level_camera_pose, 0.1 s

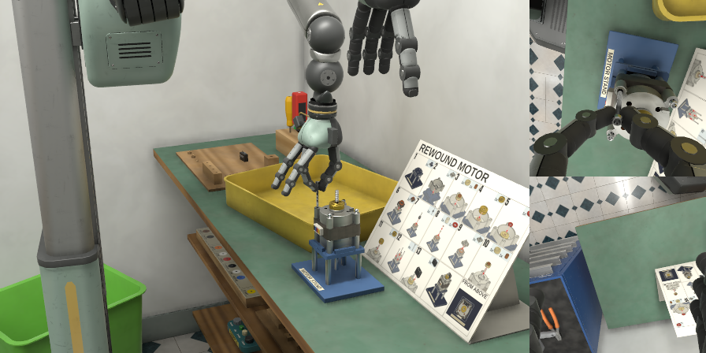R 157 179 930, 0 100 0, -21 0 98, 126, tips 0 -75 145, 23 74 147, 0 74 147, -23 74 147. L 99 508 1424, -6 100 -1, 89 6 45, 0, tips 0 10 145, 23 -90 139, 0 -8 146, -23 -90 139. Base. Camera 1528, -1 32 95, 100 3 0
R539545483500600500479500598126t500500500i500500500m500500500r500500500 L525627606494600499589506545000t500500500i500500500m500500500r500500500 B500500500

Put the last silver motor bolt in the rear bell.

L525628606t500497499i500500501m500505498
